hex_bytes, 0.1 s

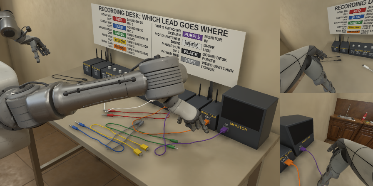R 216 631 951, 28 90 34, 77 0 -64, 72, tips 9 -10 133, 16 109 135, 7 47 80, -11 43 71. L -524 516 1451, 42 91 -2, -6 0 -100, 104, tips 9 10 133, 25 -112 135, 6 -113 135, -11 -113 131. Base. Camera 1609, 0 45 89, 100 0 0

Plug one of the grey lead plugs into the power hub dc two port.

7497A57EB80D7FE7E56D18088297FC8017D37FC800800800800800800800800800800800800000800800800800800800800800800800800800800800800
